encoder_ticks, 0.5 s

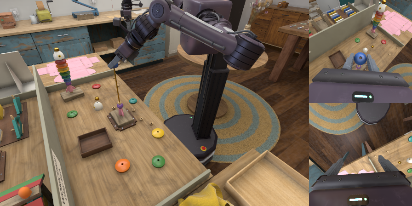R joints -35 138 50 108 -79 36 146, 460 -220 308, 1 -1 -100, -1 100 -1, 110. L joints 77 90 -55 121 -65 1 -76, 523 340 320, 66 -24 -71, -34 -94 0, 39. Torso joints 721. Camera 434 1017 626, -10 -78 -61, -99 12 0
1653,3618,2612,3282,1155,2458,3706,110,2926,3068,1425,3430,1306,2056,1186,39,721

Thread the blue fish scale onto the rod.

1653,3619,2612,3282,1155,2458,3706,110,2868,3100,1379,3448,1403,2024,1161,35,721
